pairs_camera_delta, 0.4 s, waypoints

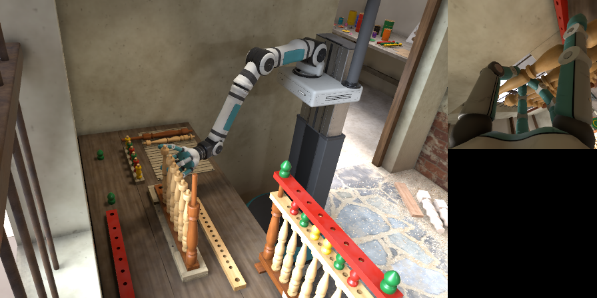R -216 79 1382, -67 37 -64, 74 37 -56, 21, tips 0 -20 146, 100 -33 140, 10 14 145, -10 15 145, -89 -29 145. Base. Camera 1004, 7 -85 -52

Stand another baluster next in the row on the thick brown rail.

position x=+1 y=+6 z=+1 rotation rx=+0.8 ry=-0.5 rz=+0.9 grip=-13 thumb thumb_x=+0 thumb_y=+25 thumb_z=-15 index index_x=-1 index_y=+0 index_z=+1 middle middle_x=+8 middle_y=-17 middle_z=-5 ring ring_x=-5 ring_y=-19 ring_z=-7 little little_x=+0 little_y=+1 little_z=+0 | base forward=+0 left=+0 turn_left=+0.0
